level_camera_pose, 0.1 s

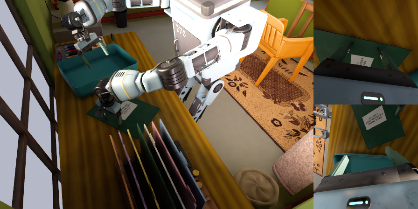R -292 576 857, 41 90 -11, -60 18 -78, 110. L -213 769 619, -1 100 1, -87 -1 48, 92. Base. Camera 813, 2 73 68, 100 -2 0
R427644464541590489440518422110 L447692405499600501413499548092 B500500500

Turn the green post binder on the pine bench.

L447692405499600501413499549086
